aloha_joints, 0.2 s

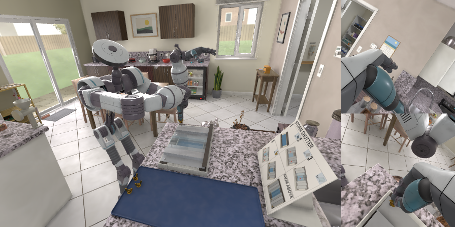R joints 117 11 -97 100 109 -63 -38, 526 216 106, 10 -19 -98, -52 83 -21, 0, tips 22 54 152, 33 60 153, 9 64 154. L joints 72 33 8 135 17 -95 83, 654 374 564, 91 -35 -24, -42 -85 -33, 119, tips 21 14 152, 30 -130 154, 6 -130 154. Torso joints 480. Base. Camera 1141 -798 731, -52 74 -44, 83 55 -5
[1.261, 0.579, 0.139, 2.351, 0.301, -1.663, 1.446, 1.00, 0.021, 0.014, 0.152, 0.030, -0.130, 0.154, 0.006, -0.130, 0.154, 2.045, 0.188, -1.690, 1.744, 1.896, -1.106, -0.656, 0.00, 0.022, 0.054, 0.152, 0.033, 0.060, 0.153, 0.009, 0.064, 0.154, 0.480, 0.000, 0.000, 0.000]

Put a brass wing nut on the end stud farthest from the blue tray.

[1.268, 0.580, 0.137, 2.351, 0.303, -1.667, 1.447, 1.00, 0.021, 0.013, 0.152, 0.030, -0.130, 0.154, 0.006, -0.130, 0.154, 2.034, 0.184, -1.703, 1.742, 1.880, -1.085, -0.662, 0.00, 0.022, 0.060, 0.149, 0.032, 0.057, 0.152, 0.009, 0.060, 0.152, 0.479, 0.000, 0.000, 0.000]
